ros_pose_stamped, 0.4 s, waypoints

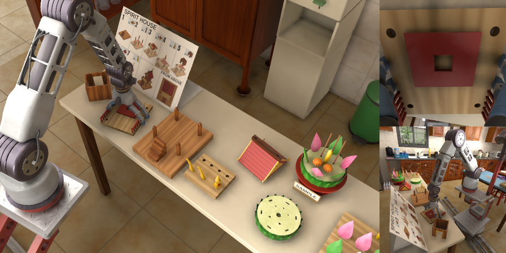R 753 6 809, 1 0 -100, 9 -100 0, 126, tips 18 -80 142, 18 83 141, -18 82 141, -18 -81 141. Base. Camera -48 -718 1997, 56 30 -77, 48 -88 1
pose: {position: {x: 0.7527, y: 0.0060, z: 0.8085}, orientation: {x: -0.999, y: -0.046, z: -0.003, w: 0.001}}
gripper: {position: 0.1261}
thumb: {thumb_x: 0.0185, thumb_y: -0.0803, thumb_z: 0.1424}
index: {index_x: 0.0184, index_y: 0.0825, index_z: 0.1406}
middle: {middle_x: -0.0184, middle_y: 0.0822, middle_z: 0.1409}
ring: {ring_x: -0.0184, ring_y: -0.0808, ring_z: 0.1413}
base: {forward: 0.0000, left: 0.0000, turn_left: 0.000}

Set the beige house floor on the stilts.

pose: {position: {x: 0.7518, y: -0.0080, z: 0.8461}, orientation: {x: -0.999, y: -0.046, z: -0.002, w: 0.002}}
thumb: {thumb_x: 0.0184, thumb_y: -0.0515, thumb_z: 0.1500}
index: {index_x: 0.0184, index_y: 0.0404, index_z: 0.1502}
middle: {middle_x: -0.0184, middle_y: 0.0384, middle_z: 0.1505}
ring: {ring_x: -0.0184, ring_y: -0.0393, ring_z: 0.1499}
base: {forward: 0.0001, left: 0.0005, turn_left: 0.000}
